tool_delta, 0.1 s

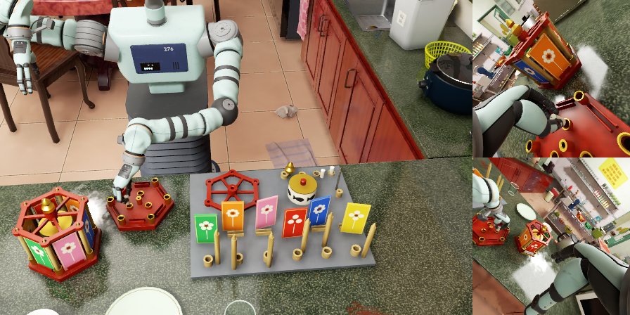R -582 682 1055, 0 100 0, 8 0 -100, 81, tips 13 -10 103, 18 89 104, 3 90 105. L -329 967 870, 1 100 3, 45 -3 89, 7, tips 14 -31 104, 18 -50 103, 3 -50 102. Base. Camera 1036, 0 68 73, 100 0 0

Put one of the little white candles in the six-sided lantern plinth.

R501500500500500500500 L499499501501500501493t500494498i500503499m500503499
